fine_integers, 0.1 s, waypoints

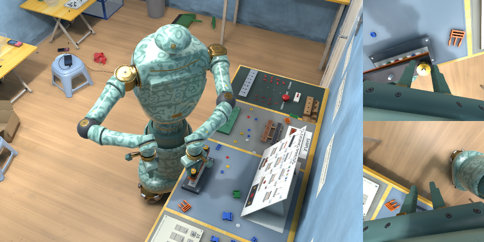R 492 -267 118, 0 0 -100, -100 -1 0, 27. L 565 -82 128, 0 0 -100, 22 -97 0, 35. Base. Camera 1425 -498 1479, -63 26 -73, 38 93 1
49204,-26697,11837,22303,-22120,79,2703,56512,-8154,12799,-31208,-3522,15,3510,0,0,0

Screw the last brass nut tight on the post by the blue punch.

49203,-26605,11873,22357,-22051,88,2703,56590,-8128,12818,-29615,-10452,27,3510,48,-18,-4
